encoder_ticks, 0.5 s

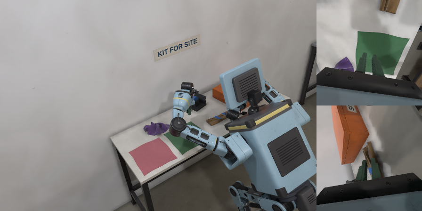R joints 162 -1 -107 122 -89 112 48, 431 -74 50, 61 -57 -55, -60 12 -79, 12. L joints 154 42 -89 92 -70 108 -42, 532 239 146, 0 1 -100, -99 10 0, 16. Torso joints 217. Base. Camera -668 1016 1213, 75 -34 -56, -49 -86 -13
3889,2033,832,3437,1030,3323,2597,12,3803,2527,1040,3096,1256,3280,1567,16,217,0,0,2048

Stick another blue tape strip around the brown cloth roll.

3888,2070,857,3441,1032,3302,2549,15,3803,2528,1040,3095,1257,3284,1565,16,217,0,0,2048
